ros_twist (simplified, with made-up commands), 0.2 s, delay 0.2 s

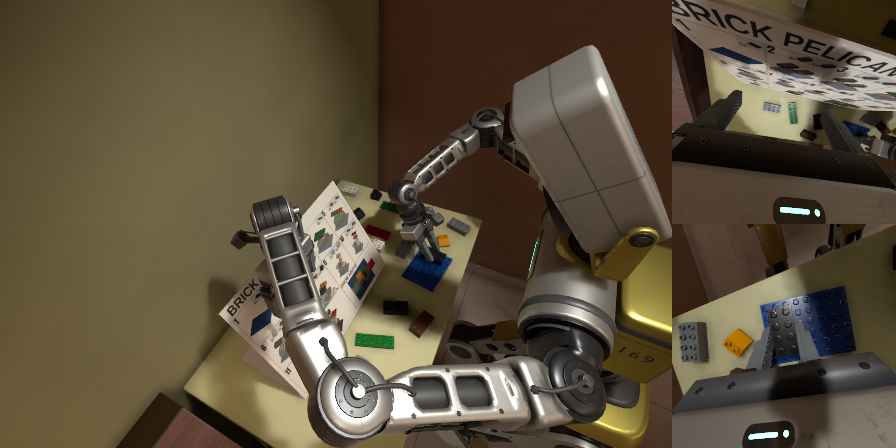R 319 -146 37, -50 6 -86, 11 99 0, 30. L 503 220 240, 0 0 -100, 0 -100 0, 110. Base. Camera 194 496 851, 38 -56 -73, -87 -49 -8

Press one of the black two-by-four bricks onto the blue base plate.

right_twist: {linear: {x: 0.000, y: 0.002, z: -0.005}, angular: {x: 0.00, y: 0.00, z: 0.00}}
right_gripper: {position: 0.000}
left_twist: {linear: {x: 0.000, y: 0.000, z: 0.000}, angular: {x: 0.00, y: 0.00, z: 0.00}}
left_gripper: {position: 0.110}
cmd_vel: {linear: {x: 0.000, y: 0.000}, angular: {z: 0.00}}
